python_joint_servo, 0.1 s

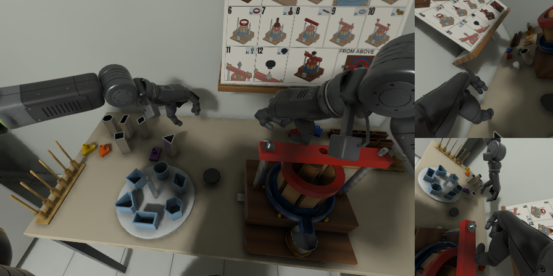R joints 70 23 -42 118 65 -96 -2, 434 -29 267, 25 -7 -97, 32 95 2, 23, tips 17 21 106, 17 73 108, 6 44 74, -10 41 66, -22 39 60. L joints 96 69 -97 112 76 -34 16, 520 232 181, 21 -15 -97, -80 55 -26, 44, tips 15 -17 125, 23 -77 126, 6 -76 125, -10 -41 66, -21 -39 60. Torso joints 252. Base. Head 18 43. Camera 108 27 580, 64 22 -74, 30 -95 -2
right.servo_j([1.215, 0.409, -0.734, 2.061, 1.139, -1.672, -0.029])
right.gripper.move(0.023)
right.move_thumb(0.017, 0.021, 0.106)
right.move_index(0.017, 0.073, 0.108)
right.move_middle(0.006, 0.044, 0.074)
right.move_ring(-0.010, 0.041, 0.066)
right.move_little(-0.022, 0.039, 0.060)
left.servo_j([1.674, 1.197, -1.688, 1.952, 1.333, -0.591, 0.271])
left.gripper.move(0.044)
left.move_thumb(0.015, -0.017, 0.125)
left.move_index(0.023, -0.077, 0.126)
left.move_middle(0.006, -0.076, 0.125)
left.move_ring(-0.010, -0.041, 0.066)
left.move_little(-0.021, -0.039, 0.060)
torso.move(0.252)
base.move(0.000, 0.000, 0.000)
head.move(0.309, 0.758)

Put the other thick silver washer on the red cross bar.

right.servo_j([1.184, 0.471, -0.698, 1.970, 1.122, -1.649, -0.017])
right.move_index(0.017, 0.073, 0.107)
right.move_ring(-0.010, 0.040, 0.065)
right.move_little(-0.021, 0.039, 0.060)
head.move(0.308, 0.759)
